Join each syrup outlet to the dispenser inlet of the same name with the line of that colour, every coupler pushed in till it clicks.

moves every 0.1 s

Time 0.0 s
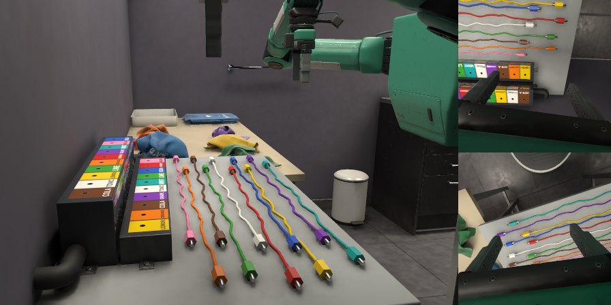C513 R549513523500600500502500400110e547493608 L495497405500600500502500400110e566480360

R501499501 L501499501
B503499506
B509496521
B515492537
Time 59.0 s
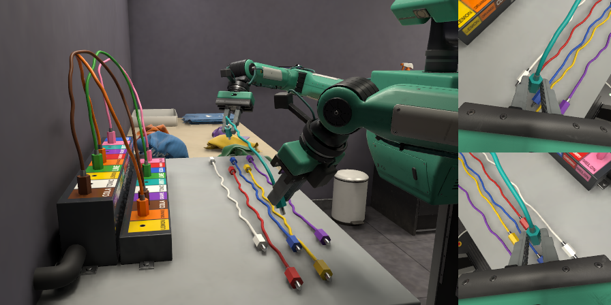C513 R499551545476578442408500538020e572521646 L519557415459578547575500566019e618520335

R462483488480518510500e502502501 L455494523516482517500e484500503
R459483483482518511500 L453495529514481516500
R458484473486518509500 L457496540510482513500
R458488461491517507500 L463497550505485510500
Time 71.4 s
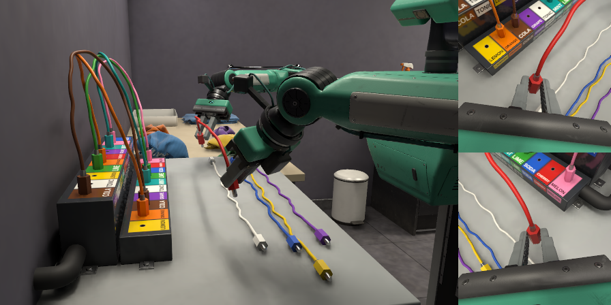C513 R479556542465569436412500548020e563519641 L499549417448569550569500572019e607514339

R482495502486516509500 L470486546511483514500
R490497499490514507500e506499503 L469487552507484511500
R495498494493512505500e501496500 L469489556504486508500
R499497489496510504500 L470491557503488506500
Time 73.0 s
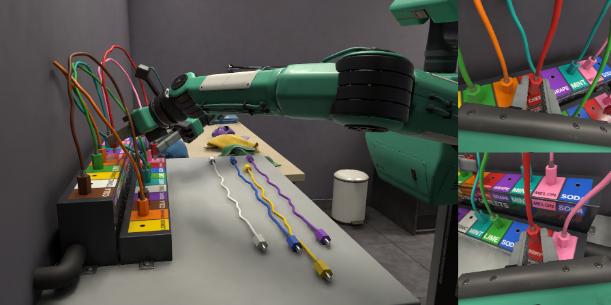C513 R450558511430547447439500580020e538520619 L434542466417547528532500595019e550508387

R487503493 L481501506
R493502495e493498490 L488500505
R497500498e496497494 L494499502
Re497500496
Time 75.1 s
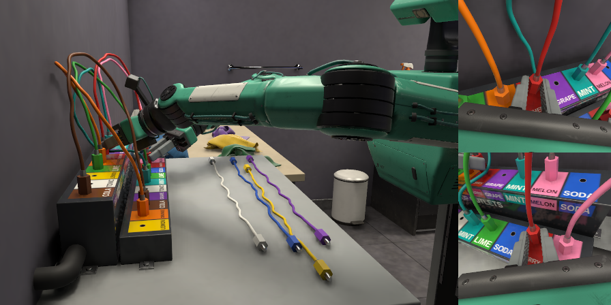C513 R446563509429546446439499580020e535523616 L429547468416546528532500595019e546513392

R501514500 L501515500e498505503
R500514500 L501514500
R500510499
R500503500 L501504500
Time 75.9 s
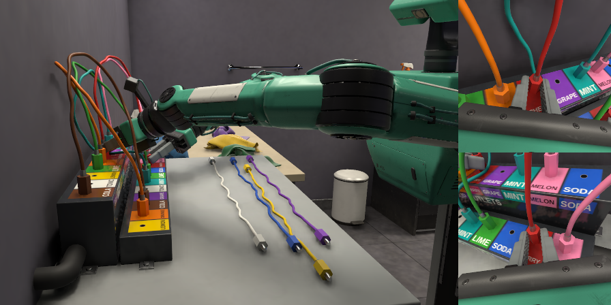C513 R446564509430547447439500579020e535523615 L429548468416547528532500595019e546512392

R501496500500500500515 L501497499500500500515
R501496500500500500510 L501497499500500500510
hold
L502500500
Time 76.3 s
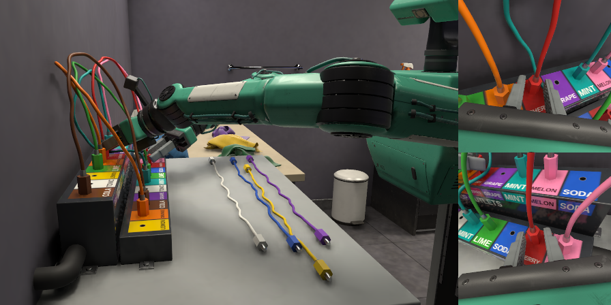C513 R446563510430547446439500579030e535522615 L429547468416547528532500595029e546512392

hold
R501500499
hold
hold
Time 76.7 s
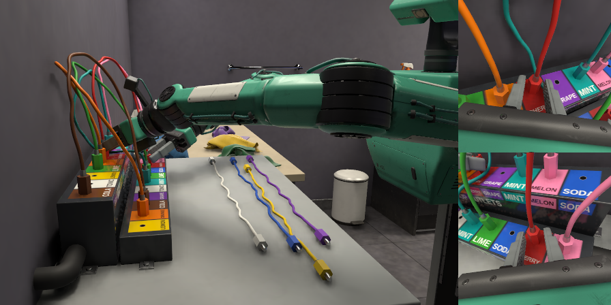C513 R446563509430547446439500579030e535522615 L429548468416547528532500595029e546512392

hold
R507497504 L511495495
R514494509 L523492491
R520490513 L535489492
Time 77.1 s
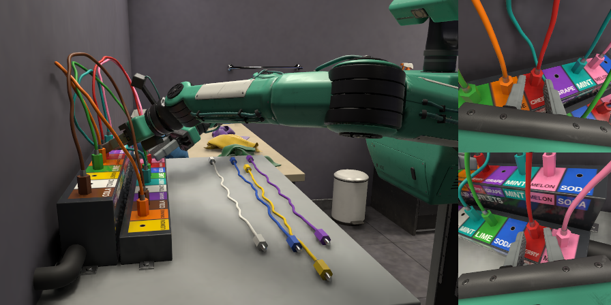C513 R449562512430547447439500580030e537522618 L435546466416547528532500595029e548511388

R521488515 L542488495e516493476
R521488515e515493516 L545490499e517492477
R522488515501499500500 L547493501e516494479
R523487516503499499500 L551497500499501499500e517496478
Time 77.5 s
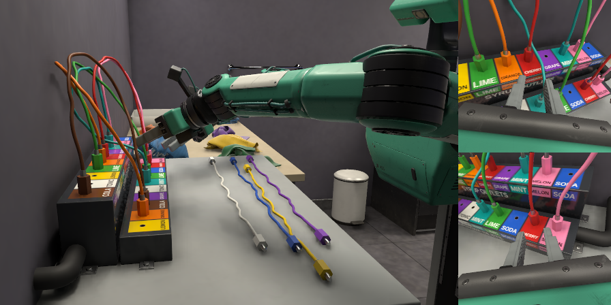C513 R459557519430548447439499579030e544520626 L455542465416547528532500595029e556508377

R524488519505498498500 L556499497498501498500e520494477
R526493526509495497500 L559502489495503495500e526488474
R528499533514492495500 L561506480491507491500e532483473
R526503536519490493500 L556512468486510487500e537481472
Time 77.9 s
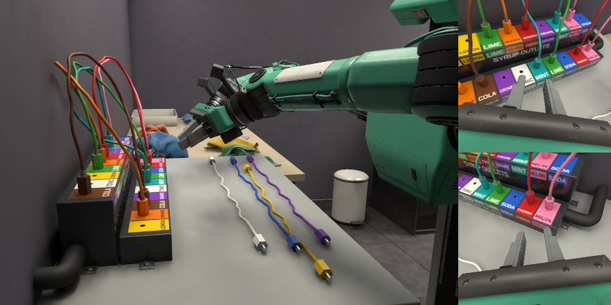C513 R470555531438560450432491573030e555514634 L480544459423557528539507592029e567503365

R523505535522488491500 L549517459483511485500e537483475
R519507531524487490500 L541520456482512483500
R517508528524486490500 L534521457481513482500
R514508524524487491500 L528520460481513482500
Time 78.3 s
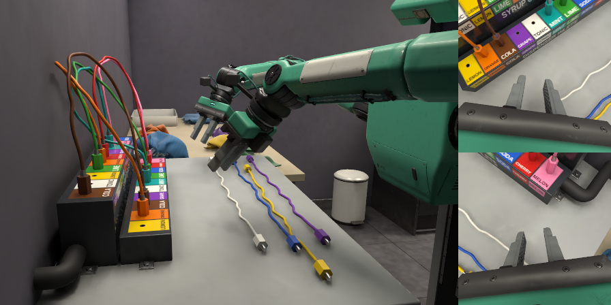C513 R478559544456582464418480553030e560510637 L496553440443580521557519580029e582498355

R512508523524487491500 L525519462481513481500
R510507520524487491500 L522518467481513481500
R509507518524487491500 L520518471480513482500
R508507516524487491500 L518516475480513482500e489490512
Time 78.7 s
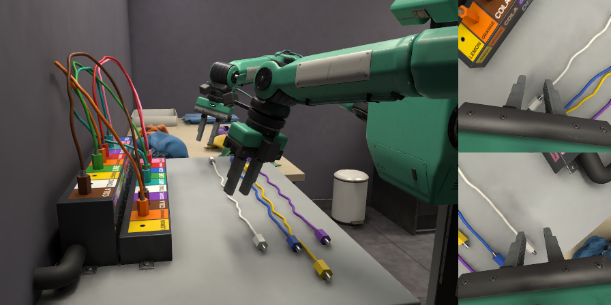C513 R482562552473595488407477528030e556505633 L505561427469595505576522561029e583497355

R508507514524488491500 L517515477480513482500e485489515
R508508513524488491500 L516514481480513482500e481490518
R507509511524487491500 L515514484481513482500e478492521
R506512510523487491500 L513514487481513483500
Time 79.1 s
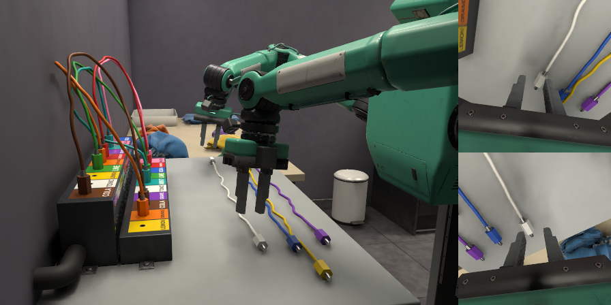C513 R485566558486597518401485503030e548499623 L511567419492598480591515538029e577492361

R506513509523488492500 L511514489481513483500
R505513507520490493500 L509512491483511485500
R504510505516491494500 L507509493486509488500
R503507503512493496500 L506506496490507492500
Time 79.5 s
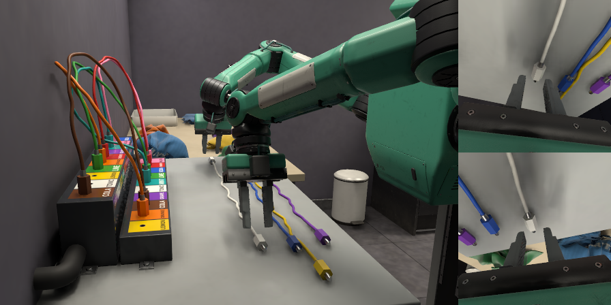C513 R487572560492590542401498485030e541496613 L514572415507591458598503521029e568491371

R503505503508496498500 L504504497494504494500
R502502501504498499500 L503502498497502497500
hold
hold
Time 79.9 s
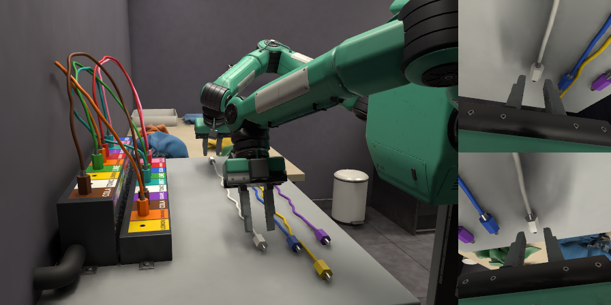C513 R487573561492588547402500482030e539496610 L514573415509588454598500518029e566491373

hold
R502505499 L501505501
R503511498e496501495 L501511501
R502514498e495503494 L501514501
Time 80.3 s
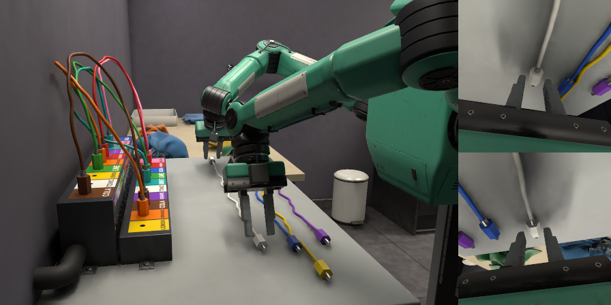C513 R488577560492588546402500482030e538496610 L514576415509588454598500518029e565492374

R501511499 L501512500
R501507500 L502507500
hold
hold
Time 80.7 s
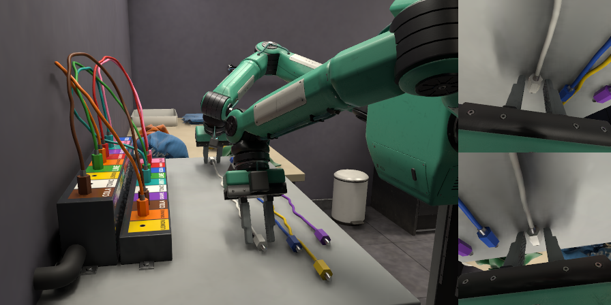C513 R488579560492588546402500482030e537498609 L515579415509588454598500518029e564494374

R501498500500500500471 L501499499500500500471
hold
hold
hold
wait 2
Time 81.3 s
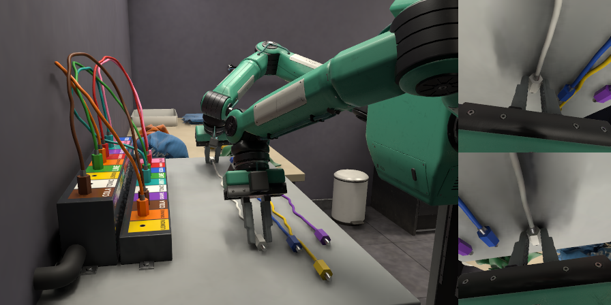C513 R488579560492588546402500482020e537498609 L515579415509588454598500518019e564494374

R501486499494500499500 L501486500506499502500
R501473497487501498500 L500473500512499503500e520493482
R502469494480504497500 L500470499519496505500e528498472
R500474490476507497500 L498476497524493506500e532507467
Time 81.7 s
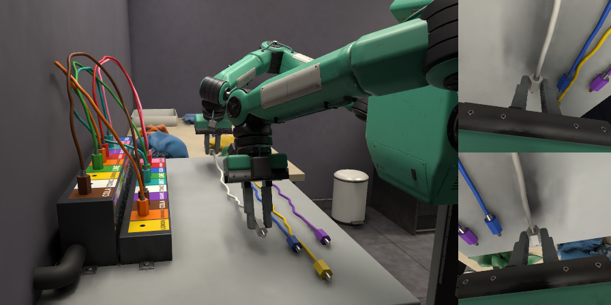C513 R488570559495595530401500485020e543497616 L514570415506595469598501521019e572492366

R497481487474509497500 L495481495526491507500
R496484485474510497500 L493483494526490507500
R496487483474511498500 L493483492525489508500
R495488480474512500500 L492483490524488510500
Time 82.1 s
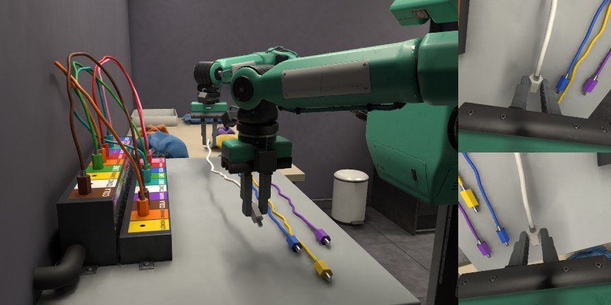C513 R486563553500600493400500500020e549503625 L511563412497600508594500535019e586499352

R494489477474513502500e509514514 L491484488523487511500
R493490475475515503500e509512513 L490484486522487512500
R492491472475516504500e508512511 L488484486521486513500
R492492469476516505500 L487484488520485513500
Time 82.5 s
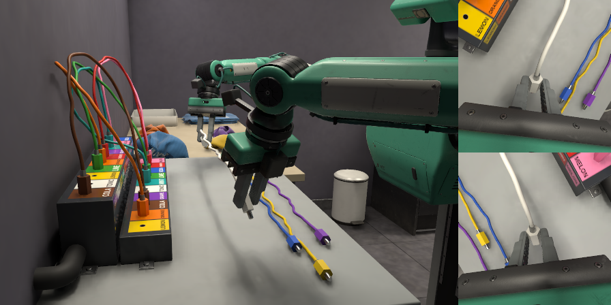C513 R482559542490590458402500522020e553508631 L506556407476590537585500553019e601508342

R492493467477516506500 L487484489519484514500
R491493465478517508500 L487483491518483515500
R490494461479518510500 L486483492516483516500
R492494457481518510500 L483483494514483516500
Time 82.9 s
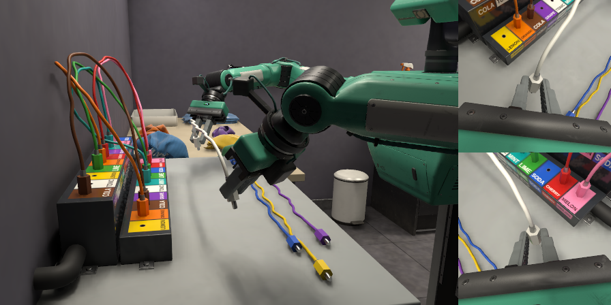C513 R477556527467571437411500546020e554512633 L500549403448570549569500573019e613516337

R498496452486516508500 L481486499510484512500e505499499
R503497450491513506500e475491474 L480489504505485509500
R507498447494512505500e469503470 L477489512503486507500
R511499442495512505500e462513461 L473490522503487507500
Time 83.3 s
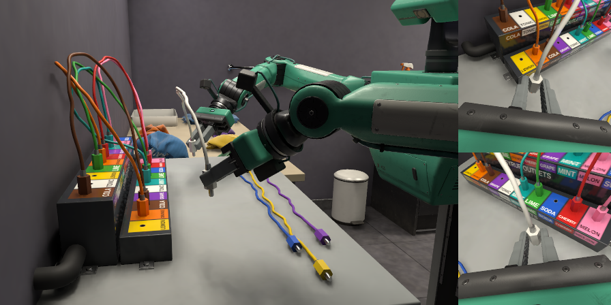C513 R477555506448557437423500564020e545510624 L491544404428556542550500586019e612514337

R512498439495512505500e459515452 L470491527503487506500
R513497437495512505500e459514445 L465493526503487506500
R505498441496511504500e463512441 L460495519502489505500
R490499451497509503500e471510444 L455498511501493503500
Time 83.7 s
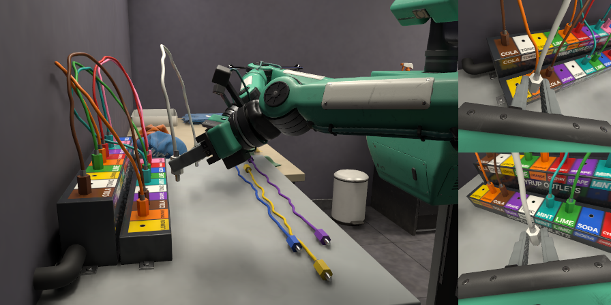C513 R480555480434550444435499576020e528515602 L475542414418548530535500594019e596508344

R477501461497506502500e480506455 L453499505
R468503472 L456499501500499501500
R465503480500501501500 L460499499
R466503483e492504475 L460499499e468497522
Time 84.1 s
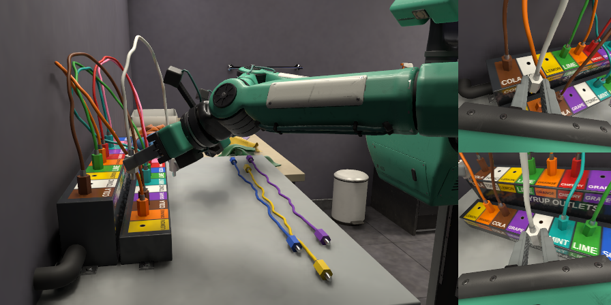C513 R467556466430548447440500580020e521518586 L456542416416547529532500595019e582507352

R471504484e494503479 L461500501500499500500
R476505489e495504482 L466501505
R482505493e496506486 L474501507
R488503496e498503492 L483500507
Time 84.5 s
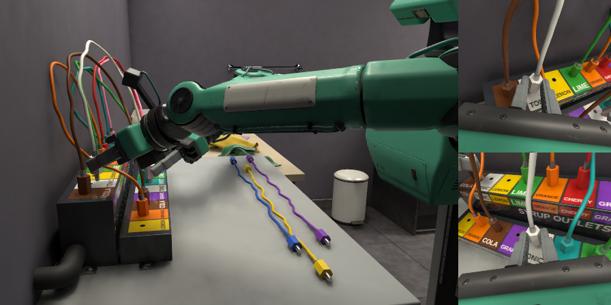C513 R456559460430548447440500580020e518519578 L441543417417547528532500595019e570506361

R494502498 L491500505
R497499500 L496499503
hold
R501499501
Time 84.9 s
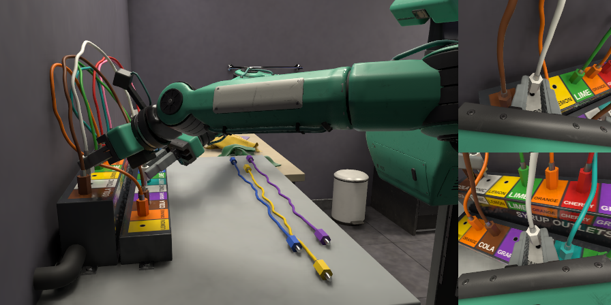C513 R454559459430547447440500580020e518519577 L438543418416547528532500595019e568507363

hold
hold
hold
R501499502 L501499502
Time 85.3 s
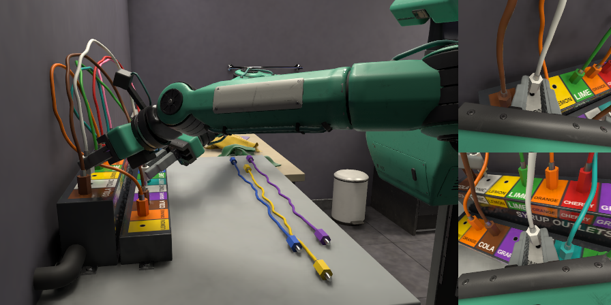C513 R454559459430547447440500580020e518519577 L438543418416547528532500595019e568507363

hold
R501499502
hold
hold
R500501500 L502501502
